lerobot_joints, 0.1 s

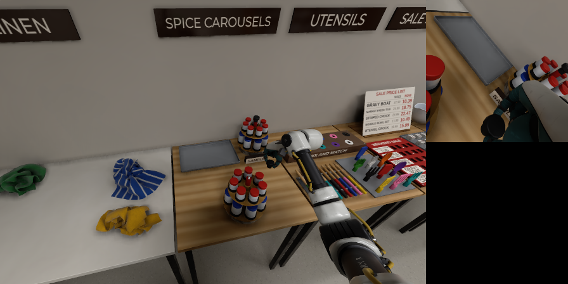R joints 26 37 85 48 -76 -19, 542 -436 171, 0 0 -100, 96 28 0, 18, tips 15 25 124, 15 70 125, 7 45 63, -10 42 56, -22 41 51. Torso joints 403. Base. Head -16 38. Camera 79 -30 738, 75 -22 -63, -28 -96 0
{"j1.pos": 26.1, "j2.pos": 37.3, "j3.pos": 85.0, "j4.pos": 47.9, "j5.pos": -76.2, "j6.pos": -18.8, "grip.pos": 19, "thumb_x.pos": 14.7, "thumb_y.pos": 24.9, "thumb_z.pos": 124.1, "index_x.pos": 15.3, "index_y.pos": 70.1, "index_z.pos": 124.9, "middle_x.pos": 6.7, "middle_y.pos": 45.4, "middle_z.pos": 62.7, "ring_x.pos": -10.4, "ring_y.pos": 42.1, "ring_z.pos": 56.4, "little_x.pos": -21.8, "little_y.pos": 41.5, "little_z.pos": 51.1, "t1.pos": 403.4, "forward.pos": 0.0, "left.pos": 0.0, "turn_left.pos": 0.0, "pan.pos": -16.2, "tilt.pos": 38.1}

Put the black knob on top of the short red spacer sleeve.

{"j1.pos": 25.9, "j2.pos": 36.8, "j3.pos": 84.1, "j4.pos": 47.5, "j5.pos": -75.8, "j6.pos": -19.5, "grip.pos": 3, "thumb_x.pos": 15.3, "thumb_y.pos": 32.3, "thumb_z.pos": 123.1, "index_x.pos": 16.2, "index_y.pos": 63.5, "index_z.pos": 123.5, "middle_x.pos": 6.8, "middle_y.pos": 45.5, "middle_z.pos": 62.7, "ring_x.pos": -10.6, "ring_y.pos": 42.3, "ring_z.pos": 56.2, "little_x.pos": -21.3, "little_y.pos": 41.5, "little_z.pos": 51.0, "t1.pos": 429.7, "forward.pos": 0.0, "left.pos": 0.0, "turn_left.pos": 0.0, "pan.pos": -16.4, "tilt.pos": 38.1}
